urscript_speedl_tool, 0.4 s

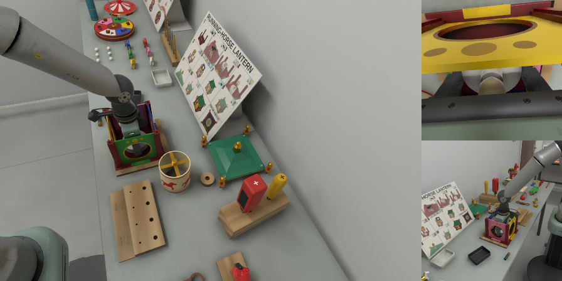R -200 650 488, 3 100 1, -35 0 94, 81. Base. Camera 684, 6 79 61, 100 -8 0

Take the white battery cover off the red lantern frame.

speedl(in_tool([-0.004, -0.001, -0.106, 0.00, 0.05, 0.00]), a=5)
rq_move(91)
set_base([0.000, 0.000, 0.000])
